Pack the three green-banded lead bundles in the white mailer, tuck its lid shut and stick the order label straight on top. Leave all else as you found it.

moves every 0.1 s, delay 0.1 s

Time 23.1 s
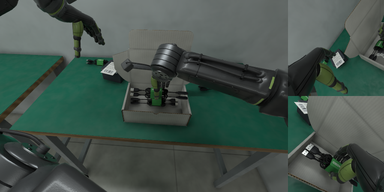C544 R515589347500600500507500600041t514519624i521574625m504575626r487572622l473571609e580543282 L454553367500600500452500412096t515512623i521394624m504394625r487393622l472396602e391530296 E529544

R498516495490498500500
R499521494489497501500t502524494i499486497
R499524493490498501500
R500525492493500500500
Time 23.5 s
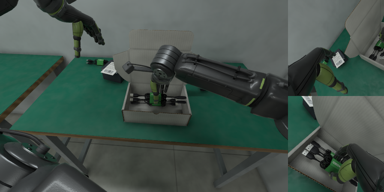C544 R515596345500599487504513599041t514519624i521575625m504575626r487572622l473571609e578547283 L454553367501600500452500412096t515512623i521394624m504394625r487393622l472396602e391530296 E529544

R500524493495500500500
R501521495497500500500e496509502
R500518497
R500516498
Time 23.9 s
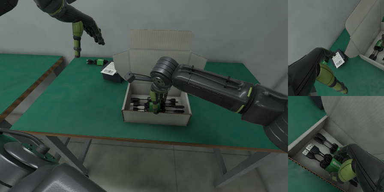C544 R515607343499598478503522598041t514519624i521575625m504575626r487572622l473571609e577553284 L454553367501600500452500412096t515512623i521394624m504394625r487393622l472396602e391530296 E529544

R500512499
R501508499t501518496i500489498m500493498
R501503499t500506499i500496499m500498499r500499500
R501500499t500499500i500501500m500501500r500501500l500501500
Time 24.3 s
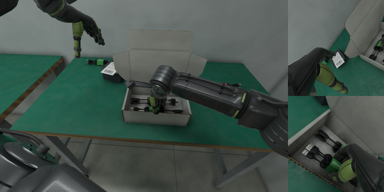C544 R514613343499598478503522597041t514519624i521575625m504575626r487572622l473571609e577556284 L454553367501600500452500412096t515512623i521394624m504394625r487393622l472396602e391530296 E529544

R500498501t500497500i500503500m500503500r500503500l500503500
R500498501t500499500i500502500m500502500r500502500l500502500
R500499501t500495500i500504500m500504500r500507500l500510500
R501499502t500494500i500505500m500506500r500509500l500512500
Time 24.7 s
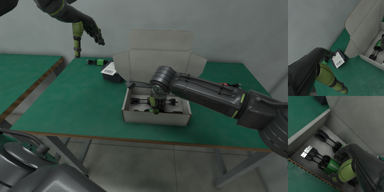C544 R514613343499598478503522598045t514516624i521577625m504577626r487574622l472573609e576556284 L454553367501600500452500412096t515512623i521394624m504394625r487393622l472396602e391530296 E529544

R501499502t501495500m500506500
R501499501t501496500i500505500m500507499r500505500l500506500
R500499501t501497500i500504500r500504500l500503500
R500499501t500496500i500505500m500505500r500505500l500503500
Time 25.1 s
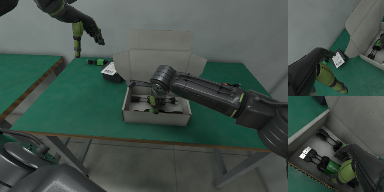C544 R515613344499598478503522597056t515511624i521582625m504583625r487583622l472586609e576556284 L454553367501600500452500412096t515512623i521394624m504394625r487393622l472396602e391530296 E529544

R501499501t500496500i500504500l501501500
R501498502t500496500i500504500m500503500r500504500l501502500
Rm500503500r500502500l500503499
R500499500m500502500
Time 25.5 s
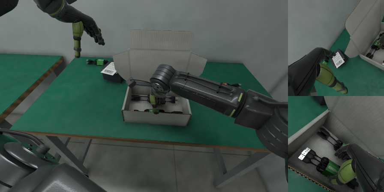C544 R515613346499598478503522597066t515506624i521587625m504587625r487588622l473589609e575557285 L454553367501600500452500412096t515512623i521394624m504394625r487393622l472396602e391530296 E529544

Rm500501500
R501499499
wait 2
R501493499
R501485499
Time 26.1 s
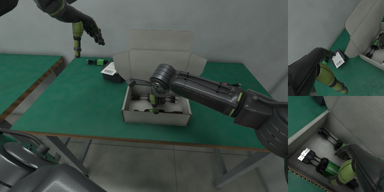C544 R515613346499598478503522598068t515505624i521589625m504589625r487589622l473589609e575557285 L454553367501600500452500412096t515512623i521394624m504394625r487393622l472396602e391530296 E529544

R500477500501500500500
R500470501503500500500
R500464503506500500500e501479499
R501462504508500500500e502476498
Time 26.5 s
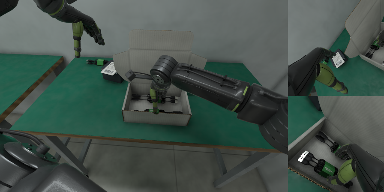C544 R515605347499598480503520598069t515505624i521589625m504589625r487589622l473589609e575552284 L454553367501600500452500412096t515512623i521394624m504394625r487393622l472396602e391530296 E529544

R501463503507500500500e501480498
R500468501
R500480500501500500500
hold
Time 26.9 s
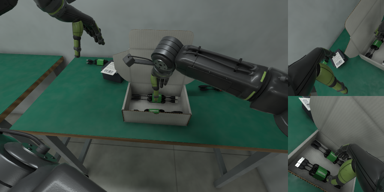C544 R515589349499599489503511599069t515505624i521589625m504589625r487589622l473589609e576544284 L454553367500600500452500412096t515512623i521394624m504394625r487393622l472396602e391530296 E529544

hold
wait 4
R501499498
hold
hold
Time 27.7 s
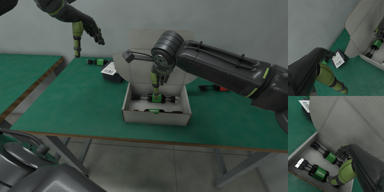C544 R515588349500599489503511599069t515505624i521589625m504589625r487589622l473589609e576543283 L454553367501600500452500412096t515512623i521394624m504394625r487393622l472396602e391530296 E529544

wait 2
R500500499 L501496499
Re498497501 L501493499e500496500
Re499495501 L500490498e499494501
Re499494501 L500488498e499492501
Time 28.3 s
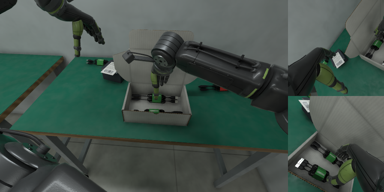C544 R515589349500599489503511599069t515505624i521589625m504589625r487589622l473589609e576543283 L454552367501600499452500412096t515512623i521394624m504394625r487393622l472396602e391529296 E529544

Re499494501 L501487499e499490501
Re499494501 L501485499e500487500
Re499493501 L500481499e500485500
R501500498e499493501 L500480498e500483500
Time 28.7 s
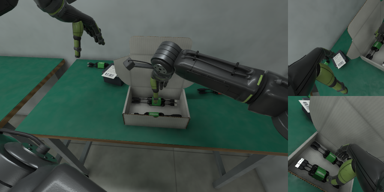C544 R515594349500599489503511599069t515505624i521589625m504589625r487589622l473589609e576546284 L454553367501600500452500412096t515512623i521394624m504394625r487393622l472396602e391530296 E529544

Re499491501 L501479498e500481500
Re499491501 L501478498e500481500
Re498492501 L501477499e500481500
Re498492501 L500477499e500480500
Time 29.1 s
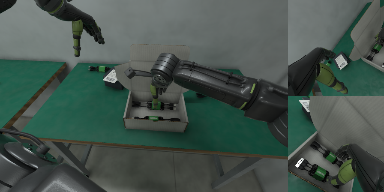C544 R515602349499599489503511599069t515505624i521589625m504589625r487589622l473589609e577550284 L454552367501600500452500412096t515512623i521394624m504394625r487393622l472396602e391529296 E529544

Re498491501 L500477498e500480500
Re497491501 L500478498e499482500
Re497491501 L501479498e500482501
R501498499e497491501 L501479498e500482501
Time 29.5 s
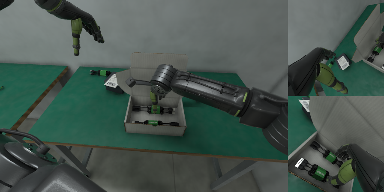C544 R515611348500599489503511599069t515505624i521589625m504589625r487589622l473589609e577555284 L454551367501600500452500412096t515512623i521394624m504394625r487393622l472396602e391529296 E529544

Re497491500 L501480498e500482501
Re497491500 L500482499e499483501
Re496490500 L500483499e498485501
Re496492500 L501485498e499488501
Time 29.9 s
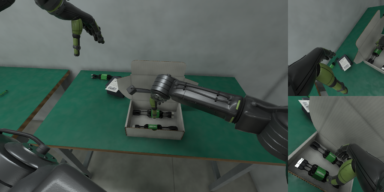C544 R515619349500599489503511599069t515505624i521589625m504589625r487589622l473589609e576559284 L454552367500600500452500412096t515512623i521394624m504394625r487393622l472396602e391529296 E529544

R500498499e496495500 L501488498e500491501
Re497497500 L500491498e500493501
L500492498
hold
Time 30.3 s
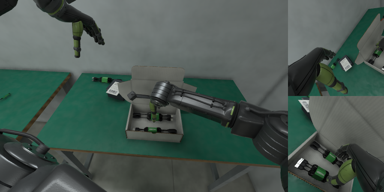C544 R515626348499599489503511599069t515505624i521589625m504589625r487589622l473589609e576563283 L454553367501600500452500412096t515512623i521394624m504394625r487393622l472396602e391531296 E529544

hold
hold
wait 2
R501498498
B500501499
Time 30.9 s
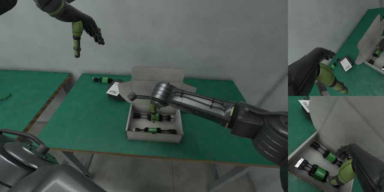C544 R515626348499599489503511599069t515505624i521589625m504589625r487589622l473589609e576563283 L454553367501600500452500412096t515512623i521394624m504394625r487393622l472396602e391530296 E529544

R501498497500499500500 B500503498
R501499496 B501505496
R501499496500499500500 B501506495
R501499496500499500500 B501507495
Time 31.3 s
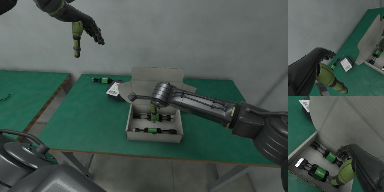C544 R515626348500599489502511599069t515505624i521589625m504589625r487589622l473589609e576563284 L454553367500600500452500412096t515512623i521394624m504394625r487393622l472396602e391530296 E529544

R502499495501498500500 B501509494
R503498493 B501510493
R503499493500499500500 B501511491
R503499493500498500500 B501512491
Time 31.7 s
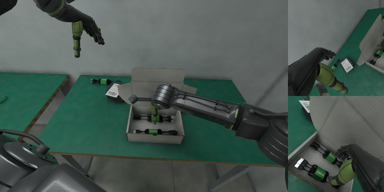C544 R516626346500599490500510599069t515505624i521589625m504589625r487589622l473589609e578563283 L454553367501600500452500412096t515512623i521394624m504394625r487393622l472396602e391530296 E529544

R503499492500498500500 B501513490
R503499492500498500500 B501514490
R503498491500498500500 B502515489
R504498491500497500500 B502516488
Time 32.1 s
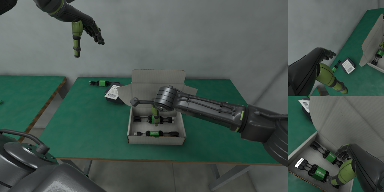C544 R517626343500599490498510599069t515505624i521589625m504589625r487589622l473589609e581563282 L454553367501600500452500412096t515512623i521394624m504394625r487393622l472396602e391530296 E529544

R505499492 B502516488
R504499491499498500500 B502516488
R504499490500497500500 B502517488
R505499491500497500500 B501517487
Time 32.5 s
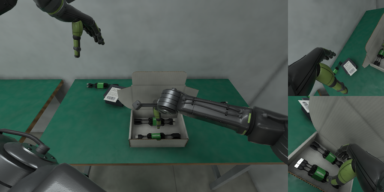C544 R519626340501599489494511599069t515505624i521589625m504589625r487589622l473589609e585563280 L454553367501600500452500412096t515512623i521394624m504394625r487393622l472396602e391530296 E529544

R504499491500498500500 B501517487
R504499491500498500500 B502516487
R505499491500497500500 B502516488
R505499492500497500500 B502516488
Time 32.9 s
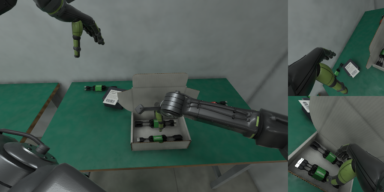C544 R520626337501599489491511599069t515505624i521589625m504589625r487589622l473589609e588563279 L454553367501600500452500412096t515512623i521394624m504394625r487393622l472396602e391530296 E529544

R505499492500498500500 B502516489
R504499492500498500500e503496499 B501515489
R504499492500498500500 B501514490
R504498492500498500500 B501513490
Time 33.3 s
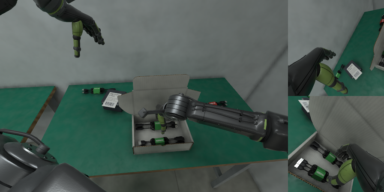C544 R522626334501599489487511599069t515505624i521589625m504589625r487589622l473589609e591562277 L454553367501600500452500412096t515512623i521394624m504394625r487393622l472396602e391530295 E529544

R504499493500498500500 B501512491
R504499494500498500500 B501511492
R503499495 B501509493
R502499495500499500500 B501508494
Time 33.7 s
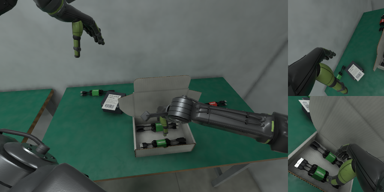C544 R524626331502599490484511598069t515505624i521589625m504589625r487589622l473589609e594561276 L454553367501600500452500412096t515512623i521394624m504394625r487393622l472396602e391530296 E529544

R502499495500499500500 B501507495
R502499496500499500500 B501506496
R502499497 B501504496
B500503498
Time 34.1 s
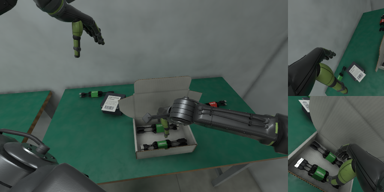C544 R524626330502599489483511598069t515505624i521589625m504589625r487589622l473589609e595561275 L454553367501600500452500412096t515512623i521394624m504394625r487393622l472396602e391530296 E529544

hold
hold
R500498498
hold
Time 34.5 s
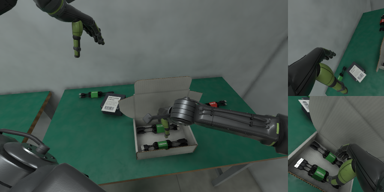C544 R525626330502599489482511598069t515505624i521589625m504589625r487589622l473589609e595561275 L454553367501600500452500412096t515512623i521394624m504394625r487393622l472396602e391530296 E529544

hold
hold
R507497500t500501500i500499500m500499500r500499500l500501500 L495503497501499499500t500497501i500501500m500501500r500501500l500501500
R514496500501500501500 L491508496503499498500t500493502i500504501m500502500
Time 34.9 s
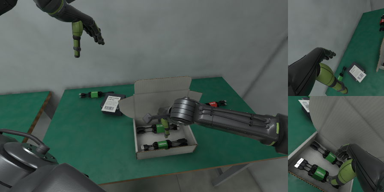C544 R524626330502599489482511598069t515505624i521589625m504589625r487589622l473589609e595561275 L454553367501600500452500412096t515512623i521394624m504394625r487393622l472396602e391530296 E529544

R517495501502500501500 L490510496504500497500t500496501i500502501r500501500
R517496501502500501500 L494509496504500497500t500502499i500499500m500501500
R517496502501500501500 L497509497504500498500t500504499
R525495503501500502500t500501500i500499500m500499500r500499500l500499500 L493517504502497498500t500502499i500501500m500501500r500502500l500500501
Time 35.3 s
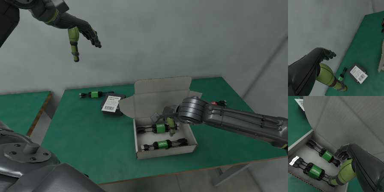C544 R531624331501600491482509598067t515506624i521588625m504588625r487588622l473590609e600561272 L451557366505600505453507412096t515508624i521396625m504396625r487394622l472397602e392557305 E529544

R539490505503500503500 L492524518502494498500i500501500
R551488506504500504500t500504500i500498500r500498500l500499500e531495472 L494531530501492498500t500498501i500502501m500502500r500503500l501503502
R554488507504500504500t500502500m500498500r500499500e530493470 L497531537500491500500l500502501
R555488508504500504500t500504500i500498500m500499500r500498500l500499500e525495472 L497531540499490501500t500497501i500503501m500503500r500502500l500502501
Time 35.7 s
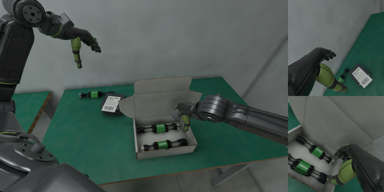C544 R546621333497600495482504598065t515507624i521587625m504587625r487587622l473589609e610560263 L448567374509599508460510409096t515509624i521397625m504397625r488397622l472397603e397573307 E529544

R555488508504500505500t500501500m500498500r500499500e522498472 L493532539499489501500i500502500
R554487508504500505500t500503500i500498500m500499500r500498500l500498500e519498473 L489534536499489501500t500496501i500501500m500501500r500503500l500502501
R554488507504500505500t499500500m500498500e515497477 L484535532499489502500t500488502i500505501m500503500
R554489507504500505500t500502500m500499500r500498500l500498500e512500480 L481538527499488502500t500497500i500501500m500501500r500503500l500502501
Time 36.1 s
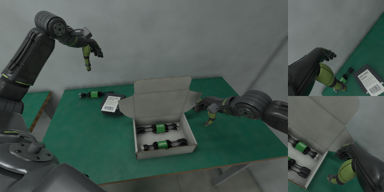C544 R569617338490600501482498598060t515510624i521585625m504586625r487586622l473587609e620558251 L444582390506600506475507404092t515506625i521400626m504399625r488399622l472399604e400575310 E529544

R556487508504500504500t500500501i500499500m500498500e509505483 L477539524498488503500t500487501i500507501m500504500
R553487507504500504500t500502500i500499500m500499500r500498500l500499500e506507488 L476540521498489503500t500503499i500499499m500501500r500503500l500502501
R550490506503500505500t500507500i500496500m500498500r500499500 L476540520498489502500t500490501i500506501m500505500
R538492505503499504500t500502500i500498500m500499500 L477543518498490502500t500506499i500497499m500501500r500503500
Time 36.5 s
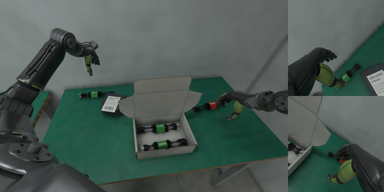C544 R591612342483598506482491598058t515511625i521584625m504584625r487584622l473585609e625559243 L435600401501600503491503400078t515496626i521405626m504402625r488402622l472402605e403580311 E529544

R519495502t500499500i500499500m500499500 L478543517499491501500t500493500i500504500m500503500l500502501
Ri500501500 L481545514500492501500t500505498i500499499m500503500r500503500l500503501
L484547512500494500500t500501500m500502500
L487545510501495500500t500491500i500506501m500506500r500503500l500502501
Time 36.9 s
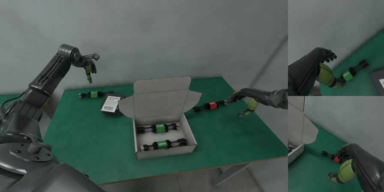C544 R601610343479597508481488597054t515512624i521582625m504583625r487583622l473585609e625561241 L425619409500600500504500400074t515495625i521406626m504405625r488405621l472404606e406586312 E529544

Rt500499500 L491542507501496500500t500498500i500501500m500501500
L495532504t500488500i500506501m500503500r500501500
L498515501t500507499i500499499m500499500
hold
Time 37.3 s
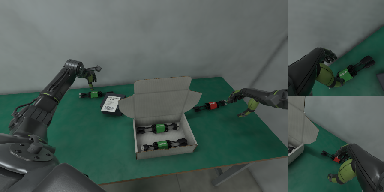C544 R601610343480598508481488597056t515511624i521582625m504583625r487583622l473585609e625561241 L421638412500600500509500400068t515491625i521409626m504409625r488408621l472406607e411591312 E529544

hold
L500498498
L501503497t500501500i500501500m500501500r500501500l500501500
L502514494500501500500
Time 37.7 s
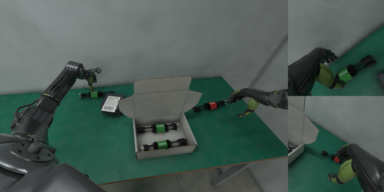C544 R601610343480598508481488597056t515511624i521582625m504583625r487583622l473585609e625561241 L421639412500600500509500400074t515497625i521408625m504408625r488408621l472406607e411592312 E529544

L502523493t500497500i500502500r500503500l500503501
L501526495500501500500t500486500i500507500m500503500r500503500
L500522497t500499500i500501500m500501500r500503500l500503501
L501516498t500490500i500507500m500505500
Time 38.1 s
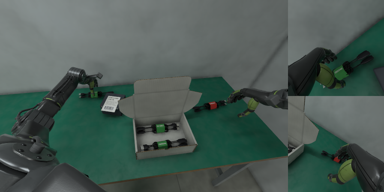C544 R601610343480598508481488597056t515511624i521582625m504583625r487583622l473585609e625561242 L421647410500600500508500400069t515494625i521411625m504410625r488410621l472409608e412595311 E529544

L500508499t500504500i500499500m500502500
hold
Li500498500
hold
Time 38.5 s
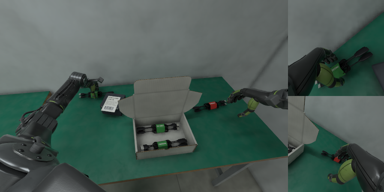C544 R601610343480598508481488597056t515511624i521582625m504583625r487583622l473585609e625561241 L421653410500600500508500400063t515491625i521414625m504413625r488412621l472411609e414597311 E529544

Ll501500500
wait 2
L501497498
hold
L500497498
hold
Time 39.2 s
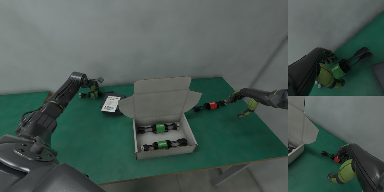C544 R601610343480598508481488597056t515511624i521582625m504583625r487583622l473585609e625561241 L422652410500600500508500400066t515493625i521413625m504413625r488412621l473411609e414597310 E529544

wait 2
L501499498
L501500498
L500501499
L500503499
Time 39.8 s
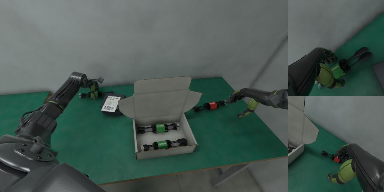C544 R601610343480598508481488597056t515511624i521582625m504583625r487583622l473585609e625561242 L422652410500600500508500400066t515493625i521413625m504413625r488412621l473411609e413597310 E529544

L501503499
L500503498
L500503499
L500504499
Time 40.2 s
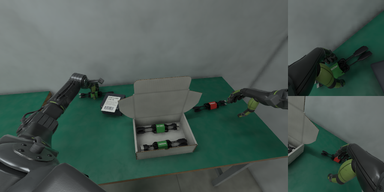C544 R601610343480598508481488597056t515511624i521582625m504583625r487583622l473585609e625561241 L421654410500600500508500400066t515493625i521413625m504413625r488412621l473411609e414597310 E529544

L501503499
L500503498
L500502498
L500501498
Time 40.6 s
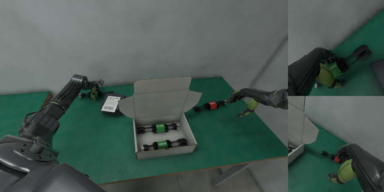C544 R601610343480598508481488597056t515511624i521582625m504583625r487583622l473585609e625561241 L421656410500600500508500400066t515493625i521413625m504413625r488412621l473411609e415598311 E529544

L501500499
Lt500498500i500504500m500504500r500504500l500503501
Lt500490500i500512500m500512500r500512500l500513500
L500498499i500512500m500512500r500512500
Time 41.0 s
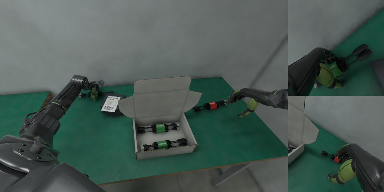C544 R601610343480598508481488597056t515511624i521582625m504583625r487583622l473585609e625561242 L421657410500600500508500400065t515494625i521414625m504414625r488413621l473411609e415598311 E529544

Lt500489500i500504500m500512500r500512500l500510499
L500499499t500490500i500495500m500510500r500511500l499504500
Lt500499500i500502500m500500499r500505500l500503500
Lt500497499i500505500m500499499r500501500
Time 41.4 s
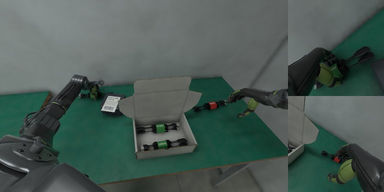C544 R601610343480598508481488597056t515511624i521582625m504583625r487583622l473585609e625561242 L421657410500600500508500400049t515487625i521422626m504426626r488427622l473425609e415598311 E529544

Lr500501500
Lt500492499i500505499m500502500r500502499l500502500
L501493498t501481497i500510498m500505499r500504499
L501484498t502471494i500515497m500508498r500505499
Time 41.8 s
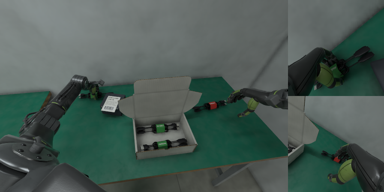C544 R601610343480598508481488597056t515511624i521582625m504583625r487583622l473585609e625561242 L421657410500600500508500400048t515487624i521425626m504425625r488427622l473427609e415598311 E529544

L503468500t502471494
L507455500501499499500t501470493i499517496m500510497l500502500
L514448497502499499500
L519448491502499499500l500502500
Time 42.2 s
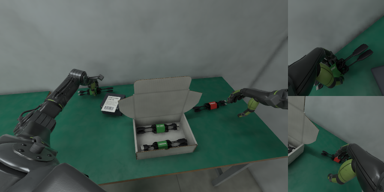C544 R601610343480598508481488597056t515511624i521582625m504583625r487583622l473585609e625561241 L423646410500600500508500400045t516485624i521426625m504426625r487428622l473429609e412595310 E529544

L523450483501500499500m501510498
L525452477501500499500
L525455473
L525457471500500499500
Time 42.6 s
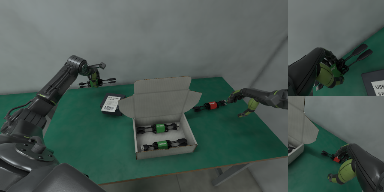C544 R601610343480598508481488597056t515511624i521582625m504583625r487583622l473585609e625561241 L432625405501600503509503400044t516485624i521426625m504426625r487428622l473431609e407591309 E529544

L526458470
L526458469500501499500
L526457468
L525458468
